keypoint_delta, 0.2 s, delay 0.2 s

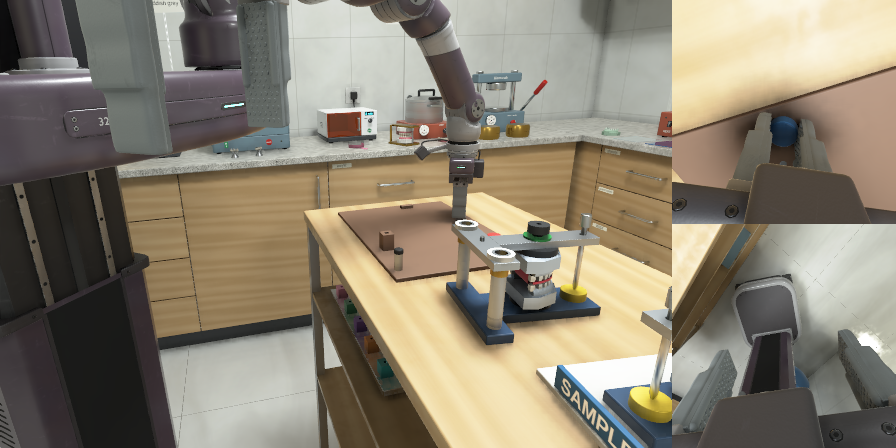R -69 22 256, 0 100 0, -44 0 -90, 94. L 266 303 947, 0 100 0, -27 0 -96, 24. Base. Camera 1187, -1 33 95, 100 3 0

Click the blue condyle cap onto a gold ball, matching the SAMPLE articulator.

R500500500500500500500500500 L492465469507499522494499476 B500500500
